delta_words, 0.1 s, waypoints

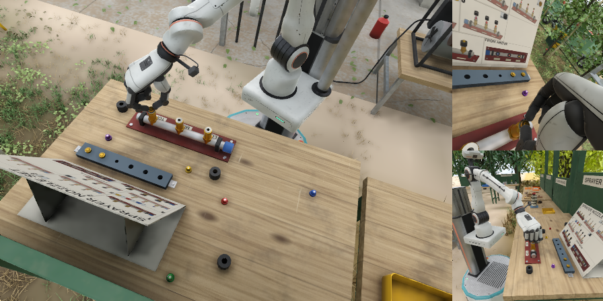R -185 673 591, -1 100 0, -93 -1 -37, 1, tips 25 49 155, 26 81 157, 9 62 97, -14 58 87, -30 57 79. Camera 767, 8 83 55, 100 -9 0

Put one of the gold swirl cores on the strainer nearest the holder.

R down 2 away 1 tipaway 0 close 1t501504499i500497499m500500500r500500500l501500500
